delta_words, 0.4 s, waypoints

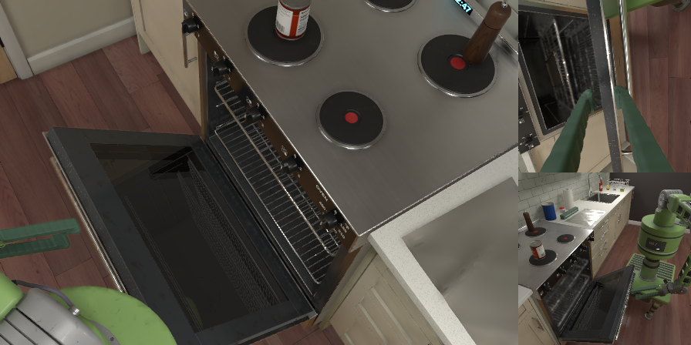R -394 1372 536, 66 62 42, -53 78 -32, 42. Camera 1498, 6 88 47, 100 -6 0

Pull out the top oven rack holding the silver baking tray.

R right 82 up 25 away 26 tipright 1
